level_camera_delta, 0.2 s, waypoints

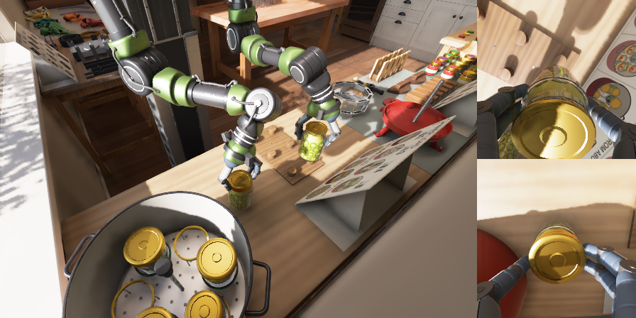R -3 511 393, 0 100 0, 81 0 59, 65, tips 0 -41 145, 12 42 146, -12 40 146. L 240 484 539, 0 100 0, 86 0 -51, 70, tips 0 43 145, 12 -43 146, -12 -44 147. Base. Camera 641, -1 73 68, 100 2 0

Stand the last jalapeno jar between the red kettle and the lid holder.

R500500500500495500501t500499500i500501500m500501500 L500498500500500500485t500468492i500526495m500528495 B500500500
